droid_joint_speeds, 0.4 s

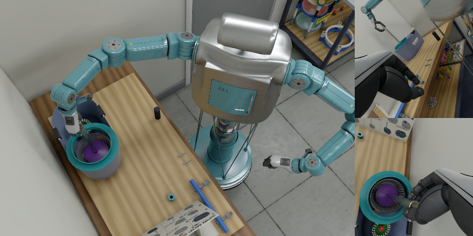R joints 113 61 -103 53 95 -90 -25, 461 -561 453, -43 -18 -89, 86 21 -46, 19, tips 15 29 123, 21 62 125, 4 64 124. L joints 12 72 -40 110 125 -50 -88, 299 242 208, 2 -34 -94, -7 94 -34, 2, tips 15 -34 124, 16 -59 125, 6 -44 74. Torso joints 466. Base. Camera 956 50 1775, -43 -16 -89, -31 95 -2

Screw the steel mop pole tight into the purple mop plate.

[0.00, -0.01, 0.00, -0.02, -0.30, -0.14, 1.99, 0.96, 0.000, 0.000, 0.000, 0.000, 0.000, 0.000, 0.000, 0.000, 0.000, 0.00, 0.00, 0.00, 0.00, 0.00, 0.00, 0.00, 0.98, 0.000, 0.000, 0.000, 0.000, 0.000, 0.000, 0.000, 0.000, 0.000, 0.000, 0.000, 0.000, 0.000]
